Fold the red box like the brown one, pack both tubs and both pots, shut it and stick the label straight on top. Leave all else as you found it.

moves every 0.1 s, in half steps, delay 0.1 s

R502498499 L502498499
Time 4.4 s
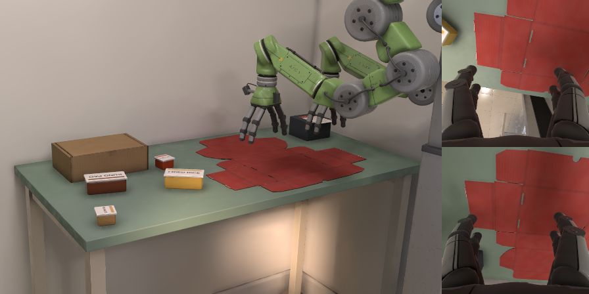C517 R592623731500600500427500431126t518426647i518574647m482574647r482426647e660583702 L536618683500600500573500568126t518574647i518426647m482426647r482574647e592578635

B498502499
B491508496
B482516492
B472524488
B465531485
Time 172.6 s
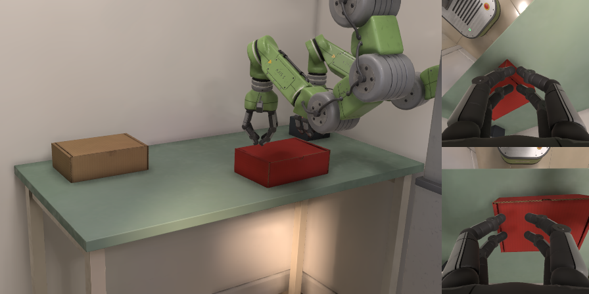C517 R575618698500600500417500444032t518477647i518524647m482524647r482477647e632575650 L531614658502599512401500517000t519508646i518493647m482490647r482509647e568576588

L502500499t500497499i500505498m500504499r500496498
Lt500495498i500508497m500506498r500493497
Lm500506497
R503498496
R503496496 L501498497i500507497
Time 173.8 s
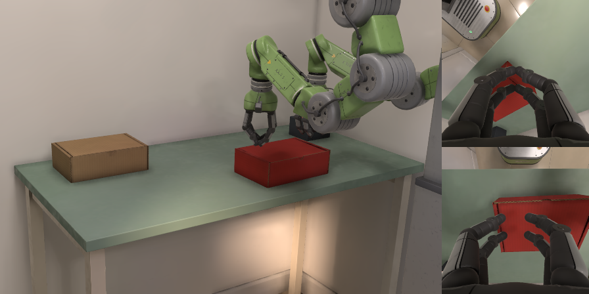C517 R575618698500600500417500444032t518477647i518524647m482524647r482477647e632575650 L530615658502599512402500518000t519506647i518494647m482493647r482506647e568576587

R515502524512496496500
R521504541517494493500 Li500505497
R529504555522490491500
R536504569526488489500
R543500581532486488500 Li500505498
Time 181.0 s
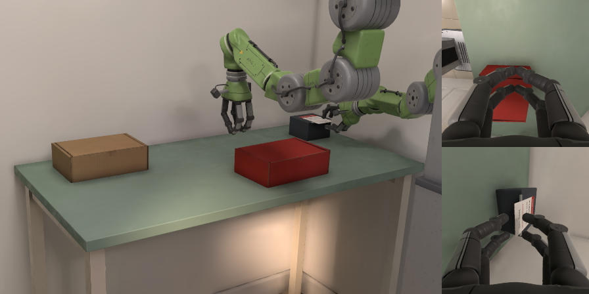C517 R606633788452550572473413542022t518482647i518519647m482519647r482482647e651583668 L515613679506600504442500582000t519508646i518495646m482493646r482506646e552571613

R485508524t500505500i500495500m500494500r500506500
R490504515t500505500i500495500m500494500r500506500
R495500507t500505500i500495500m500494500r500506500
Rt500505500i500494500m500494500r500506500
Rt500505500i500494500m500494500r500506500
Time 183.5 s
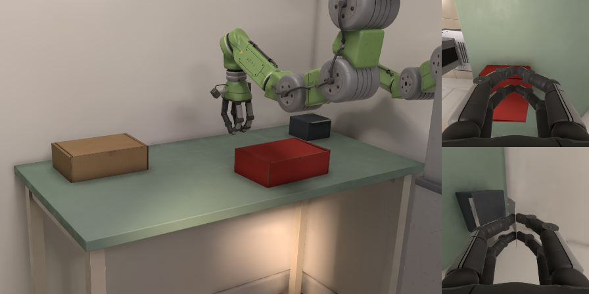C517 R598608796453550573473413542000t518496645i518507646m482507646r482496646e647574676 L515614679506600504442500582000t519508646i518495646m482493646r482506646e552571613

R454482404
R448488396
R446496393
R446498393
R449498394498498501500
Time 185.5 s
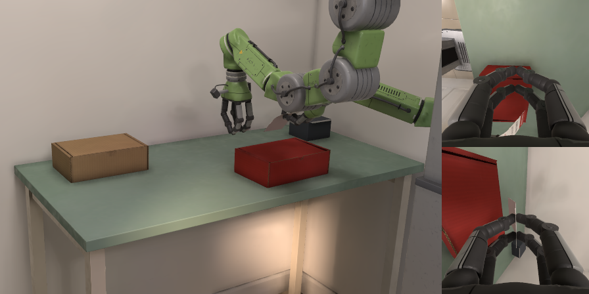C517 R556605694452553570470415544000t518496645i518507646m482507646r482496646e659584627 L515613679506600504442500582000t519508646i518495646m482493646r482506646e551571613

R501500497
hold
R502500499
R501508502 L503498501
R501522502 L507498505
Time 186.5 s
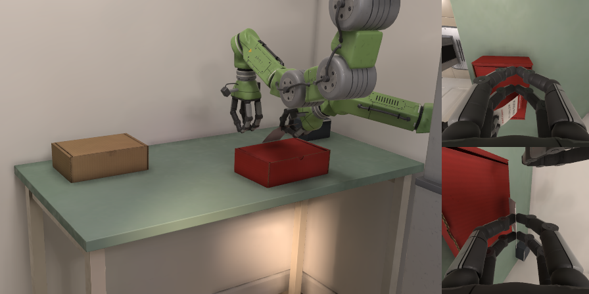C517 R555616694451553570470415543000t518496645i518507646m482507646r482496646e659586627 L524615689503600502443500582000t519508646i518495646m482493646r482506646e554569618

R510534488 L572512573498500505500m500503499
R512530485 L567526555
R512528485 L560538541501500502500
R507520487 L552550525
R503512492 L543552518m500503498
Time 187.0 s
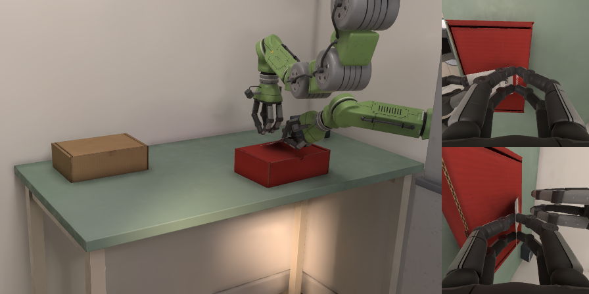C517 R558624692451553569470415544000t518496645i518506646m482507646r482496646e662587626 L541621705500600499443500582000t519508646i518495646m482493646r482506646e560566630

L528544510
L514532504
R501498497 L504522500m500503499
L503518496
L501510497
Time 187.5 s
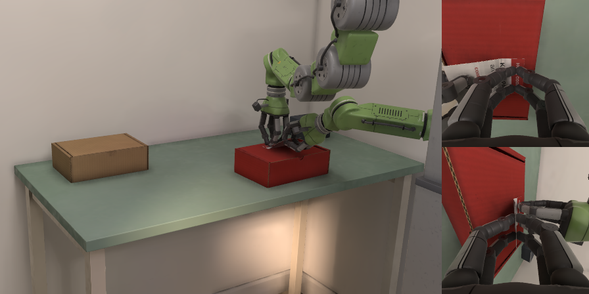C517 R558625691451553569470415543000t518495645i518506646m482507646r482496646e662588626 L546631707500600500443500582000t519508646i518495646m482493646r482506646e563568632

L500510496t500495498i500508497m500508497r500493497
Lt500488495i500517492m500517492r500484492
Lt500483492i500524487m500524487r500477487
L502510495r500477487
L502510495t500484492
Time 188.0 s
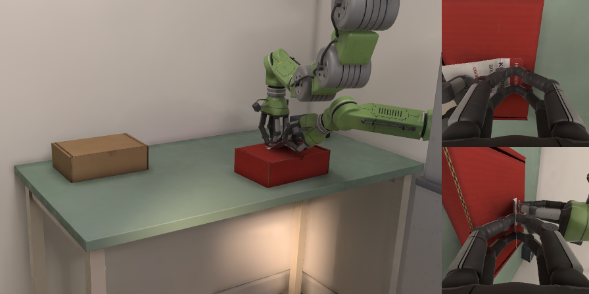C517 R558625691451553569470415544000t518495645i518506646m482506646r482496646e662588626 L546631707500600500443499582000t519506645i518495645m482494645r482505645e563568632

Rt500509495i500482490m500481489r500516492 Li500524487
Rt500503499i500494497m500493497r500506498 Lt500484492r500477487
R502496499t500499500i500501500m500501500r500499500 Lm500523488
Rt500499500i500501500m500501500r500499500 Lt500483493i500525487r500476488
Rt500498500i500502500m500502500r500498500
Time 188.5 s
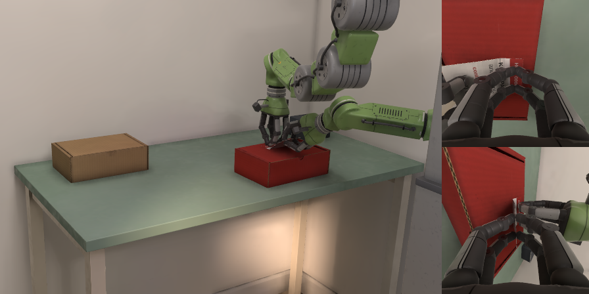C517 R558625691451553569470415543000t518494645i518507646m482508647r482495646e662588626 L546631707499600500443499582000t519505645i518495646m482494645r482504645e563568632

Rt500498500i500502500m500502500r500498500 Lt500483492r500476487
Rt500494500i500506500m500506500r500493500 Lm500524487
Rt500486500i500511500m500511500r500485499
Rt500484500m500510500r500483499
R500500500t500486500i500507500r500485499
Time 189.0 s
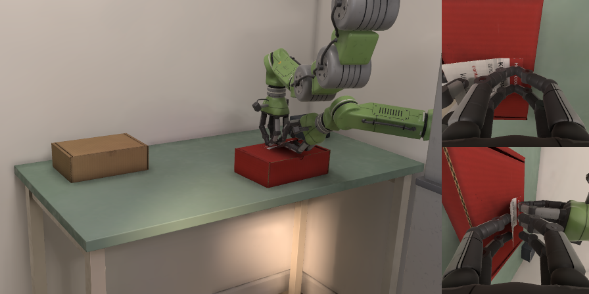C517 R558625691451553569470415543015t518484646i518515646m482515647r482484646e662588626 L546631708499600501443499582000t519505646i518495646m482494646r482504646e563568632

Rt500491500r500491499
Ri500498499m500497499r500498499
Rt500508499i500488497m500487496r500514497
Rt500517496i500479492m500478491r500524493
Rt500519495i500478491m500478490r500525492
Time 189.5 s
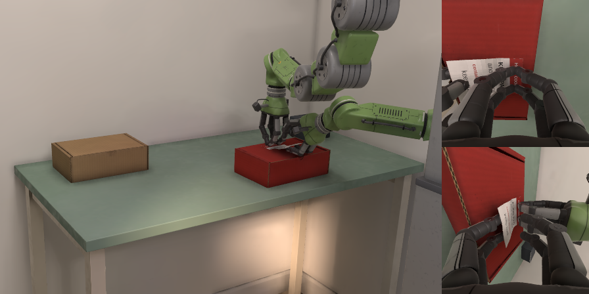C517 R558625691451553569470415543020t518477645i518513645m482513645r482479645e662588626 L546631708499600501443499582000t519505646i518495646m482494646r482504646e563568632

Rt500510497i500490496m500490496r500513496
Rt500503500i500499501m500498501r500506499
Rt500500501i500502502m500500502r500503500
R504498495t500499502i500504503m500502502r500499501
R503498494t500497502i500505503m500503502r500497502
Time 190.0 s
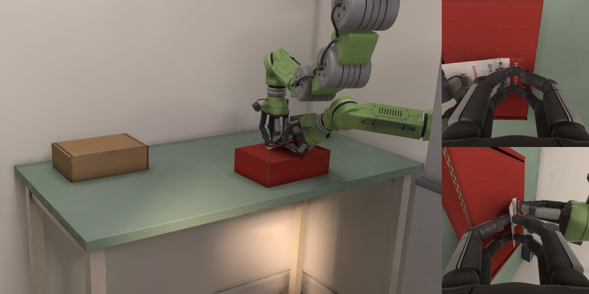C517 R558625692451553569470415543000t518487644i518502641m482503642r482489644e662588626 L546631708499600501443499582000t519505646i518495646m482494646r482504646e563568632

R503498494t500499501i500504503m500503502r500499501
R503498494i500503502m500503502
R503498494t500501500i500502502m500502502r500500501
R505498493i500502501m500502501
R505498493t500501500m500502501
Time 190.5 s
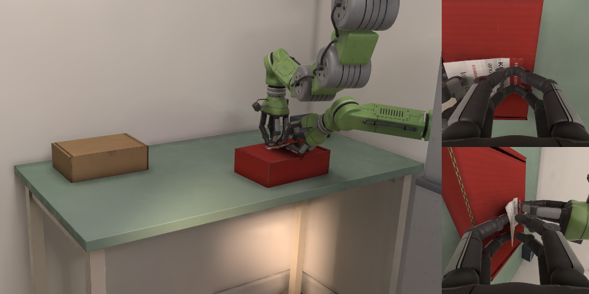C517 R558625691451553569470415543007t518484646i518508645m482507645r482486647e663588626 L546631708499600500443499582000t519505646i518495646m482494646r482504646e563568632

R505498493m500501501
R507496492r500501499
R506496490i500500501
R506496490
R506498490
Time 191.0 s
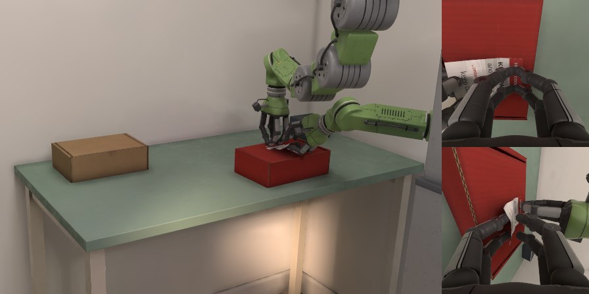C517 R559625690451553569470415543009t518484647i518509646m482508646r482484648e664588626 L546631708500600500443499582000t519504646i518495646m482494646r482504646e563568632

R507498492r500503499
R507498492
Rt500499500i500507500m500507500r500501498
Rt500494500i500512500m500512500r500495498
Rr500494499
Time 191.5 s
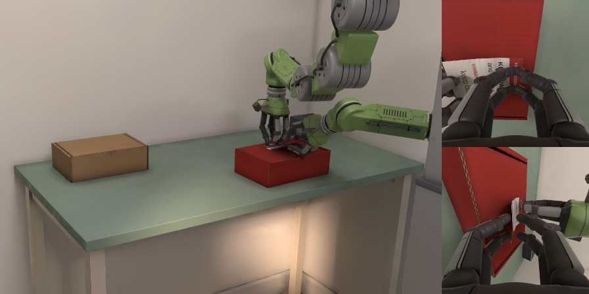C517 R560625688451553569470415543011t518485646i518511646m482511646r482485647e665587626 L546631707500600500443499582000t519505646i518495646m482494646r482504646e563568632

hold
hold
L500500500500500500500
hold
hold
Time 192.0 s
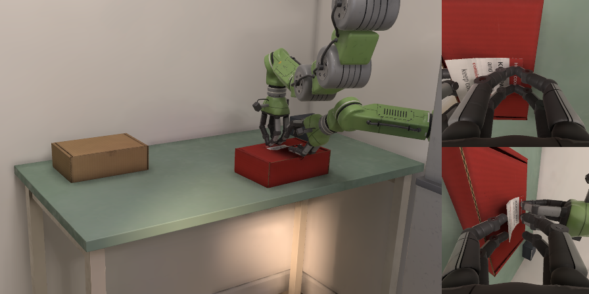C517 R560625688451553569470415543025t518479646i518521646m482520646r482479646e665587626 L546631708499600500443499582000t519505646i518495647m482494646r482504646e563568632

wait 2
L500504496t500484491r500477486
L500506496t500483491
R501500497 L500510496
L498514496
R503500496
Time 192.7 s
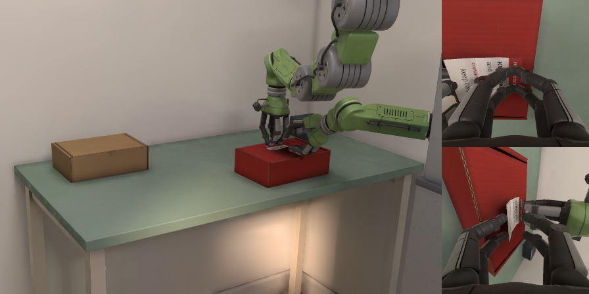C517 R560625688451553569470415543025t518479646i518521646m482520646r482479646e665587626 L546631708499600501443499582000t519505646i518495646m482494646r482504646e563568632

R503500496
R503500494
R503500494 L500516496
R504500491
R508500489
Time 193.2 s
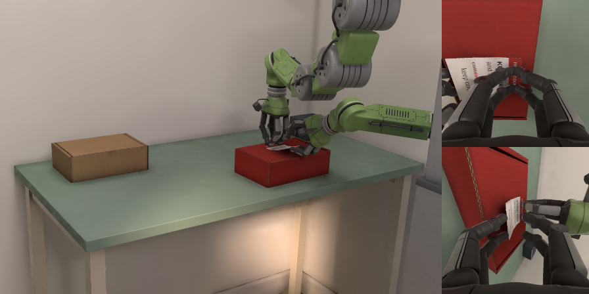C517 R561625687451553569470415543025t518479646i518521646m482520646r482479646e666587626 L546631708499600501443499582000t519505646i518495646m482494646r482504646e563568632

R519496485496500497500
R535490486493500495500 L500514496
R556478502482500487500 L500510496
R571468524471500479500 L503504492
R573462549460502471500 L506494486
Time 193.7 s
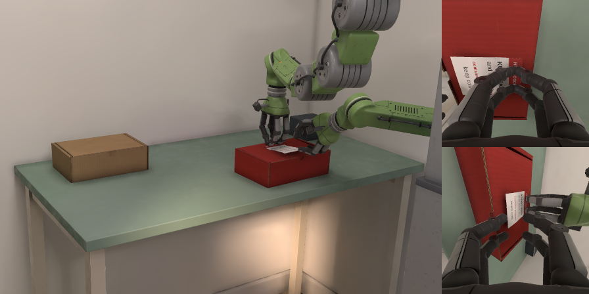C517 R569623685454559566466419548025t518479646i518521646m482520646r482479646e672585624 L546631708499600501443499582000t519505646i518495646m482494646r482504646e563568632

R571464567453502466500 L512482476
R565464577447500464500 L520476465501500497500i500526485
R563468582446500463500 L527482457
R562468587446500461500 L523492463
R561470586448500462500 L516496478
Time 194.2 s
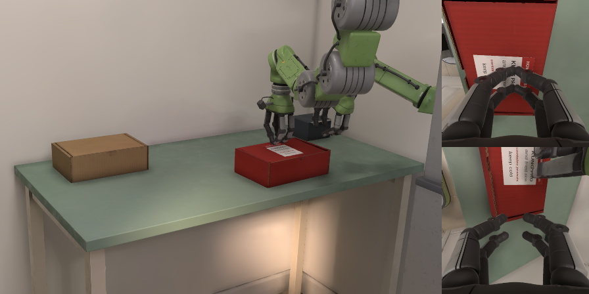C517 R587616700475590535449457574026t518479646i518521646m482520646r482479646e658577628 L550627702500600501443499582000t519505646i518495647m482494646r482504646e565572625

R552474572456500469500 L507498492
R539482552468500478500
R522488525485500488500 Lt500490495i500517492m500515493r500485493
Lt500497498i500506497m500505498r500496498
Lt500498499i500505498m500503499r500497499
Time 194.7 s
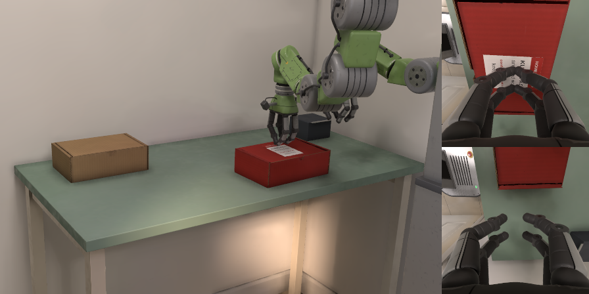C517 R598611716497600503442496582026t518479646i518521646m482520646r482479646e643564651 L552627699500600500443500582000t519505646i518495647m482494646r482504646e566573623

R500498496 Lt500498499i500505498m500503498r500497498
Lt500498498i500505498
hold
Lr500497498
R499500498
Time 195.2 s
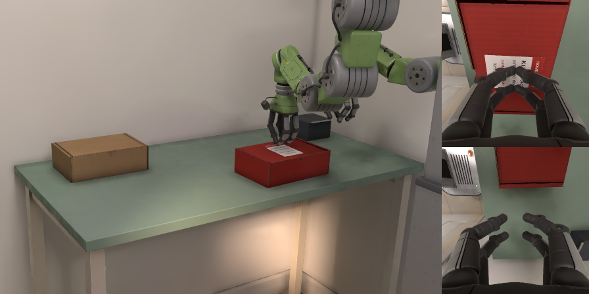C517 R598611715498600503443496582026t518479646i518521646m482520646r482479646e643564651 L552627699500600501443500582000t519507646i518494647m482492646r482505646e566573623

Li500504498
hold
hold
hold
L501508497
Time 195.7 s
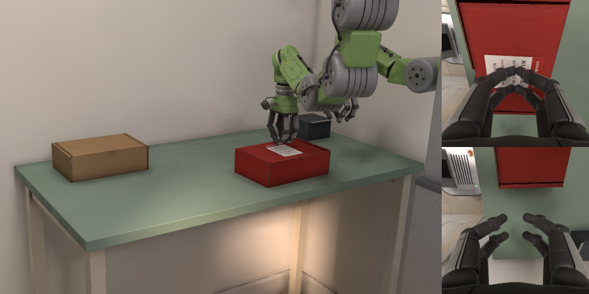C517 R598611715498600503443496582026t518479646i518521646m482520646r482479646e643564651 L552627699500600501443500582000t519507646i518495647m482493646r482506646e566573623

L502516495
L503522494
L503522494
L502516495
L502506495t500498499
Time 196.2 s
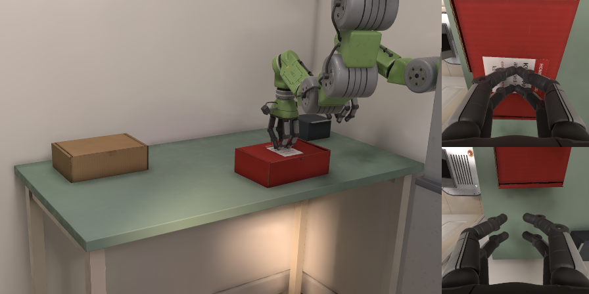C517 R598611716498600503443496582026t518479646i518521646m482520646r482479646e643564651 L552631698500600500443500582000t519507646i518495646m482493646r482506646e567574622

R500500500 L503494492t500491496i500512494m500512494r500488494
L509482486t500485493i500520489m500521489r500479489
L517478473t500483491i500523486m500523487r500477487
L528488458t500483492i500524487m500523488
R502496495500500500500 L525504462
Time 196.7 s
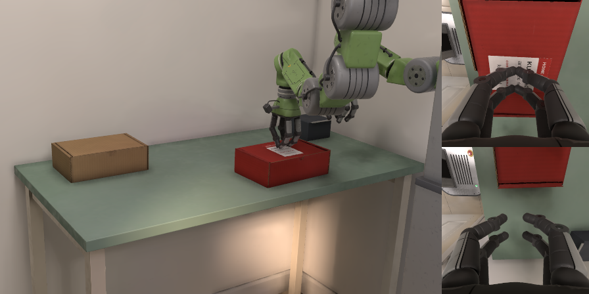C517 R598611716498600503443496582026t518479646i518521646m482520646r482479646e643564651 L554629696500600501443500582000t519506645i518495646m482494645r482504645e568575619

L516516476r500477488
R499500498 L508524489i500524486
L501520497i500525486
L499512498t500487493i500521489m500519490r500481490
Lt500484491i500524486m500523487r500477486
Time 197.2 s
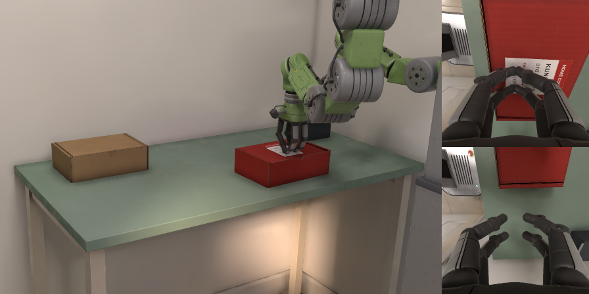C517 R598611715498600503443496582026t518479646i518521646m482520646r482479646e642564651 L558631690500600501443499582000t519505646i518495646m482494646r482504646e570578614

hold
hold
R507492505t500494500i500506500m500507500r500494500 L499500498t500487494i500521489m500520490r500481490
R516486510t500488500i500512500m500513500r500488500 L497488495t500503499i500502497m500502497r500500497
R516484510 L485466485t500521501i500480501m500481501r500521501
R512488505 L471444475500500500500t500527501i500472501m500474501r500528501
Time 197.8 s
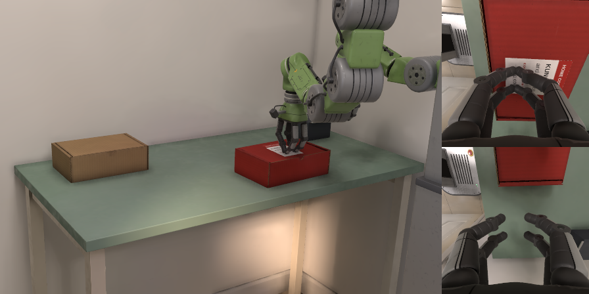C517 R600610717498600503443496582036t518474646i518525647m482525646r482475646e643563652 L558631690500600500443500582000t519506646i518495646m482493646r482505646e570578614

R507492501 L456434460m500476502
L442436449i500485500
L431446441r500506500
L423458439
L417468437
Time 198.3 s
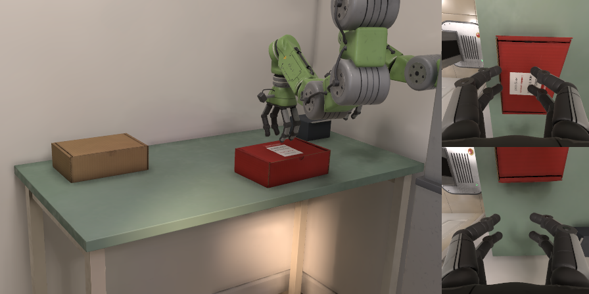C517 R601608718498600503443496582049t518467646i518533647m482533646r482467646e643562652 L546616680500600501443499582049t519533647i518468647m482468647r482532647e566574608

L416474436
L416476436
L420478438
L435482449
L455488462
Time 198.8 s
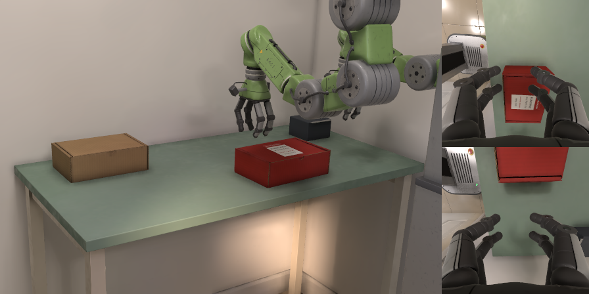C517 R601608718498600503443496582049t518467646i518533647m482533646r482467646e643562652 L524609664500600501443500582050t519533647i518467647m482468647r482533647e561572600

L478492480
L494496492
hold
hold
hold
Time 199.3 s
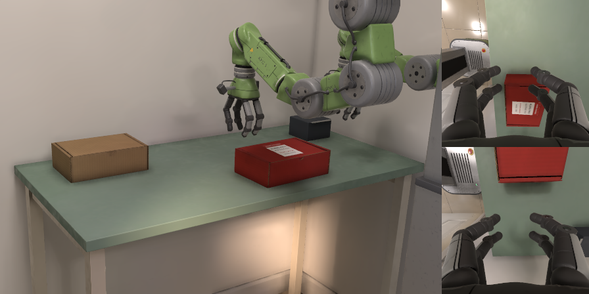C517 R601608718498600503443496582049t518467646i518533647m482533646r482467646e643562652 L518608659500600500443500582050t519533647i518467647m482468647r482533647e559571599

hold
R503498496
R504496495
hold
hold
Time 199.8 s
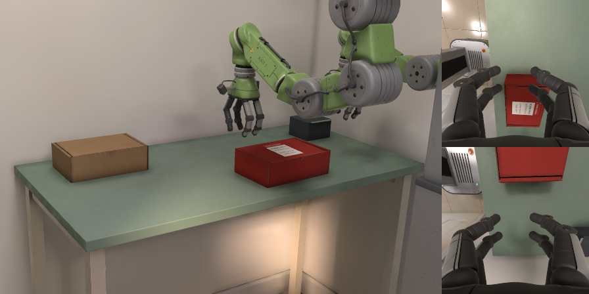C517 R601608718498600503443496582049t518467646i518533647m482533646r482467646e643562652 L518608659500600500443500582050t519533647i518467647m482468647r482533647e559571599

R501500497
L502498499
hold
hold
hold
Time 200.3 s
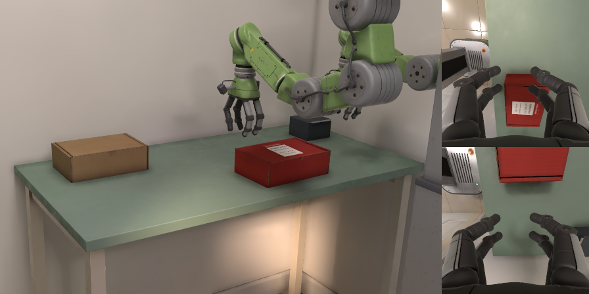C517 R601608717498600503443496582049t518467646i518533647m482533646r482467646e643562652 L518608660500600500443500582050t519533647i518467647m482468647r482533647e559571599

hold
hold
hold
hold
hold
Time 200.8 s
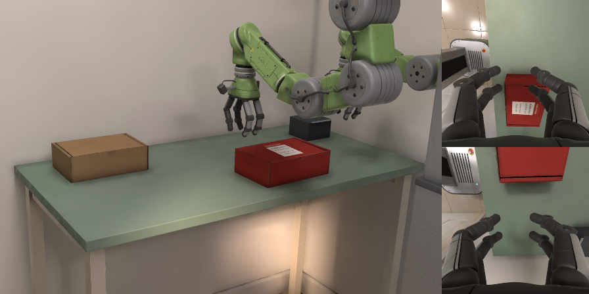C517 R601608717498600503443496582049t518467646i518533647m482533646r482467646e643562652 L518608660500600500443500582050t519533647i518467647m482468647r482533647e559571599

done
